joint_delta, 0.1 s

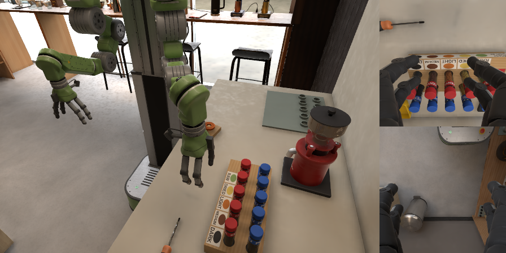R joints -2 -63 96 85 105 165 16, 339 -190 159, 0 0 -100, 0 100 0, 126, tips 18 -74 147, 18 74 147, -18 74 147, -18 -74 147. L joints 28 4 83 28 54 -147 25, 499 448 199, 0 10 -100, -100 6 0, 70, tips 18 43 147, 18 -43 147, -18 -43 147, -18 43 147. Torso joints 710. Base. Camera 929 590 711, -74 -29 -61, -34 94 -3

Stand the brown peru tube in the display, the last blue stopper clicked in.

done
